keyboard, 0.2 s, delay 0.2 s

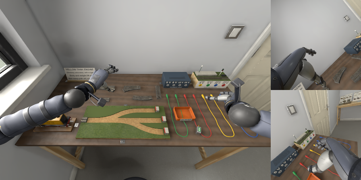R 400 422 369, -20 64 74, 97 0 26, 75, tips 15 2 124, 21 92 125, 4 92 125, -12 93 122, -28 94 107. L -125 392 457, 30 71 64, -31 70 -64, 96, tips 15 12 123, 24 -105 124, 6 -106 125, -10 -40 66, -21 -39 60. Base. Camera 613, 0 72 70, 100 0 0

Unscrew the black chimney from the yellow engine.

B 4 0 6.9
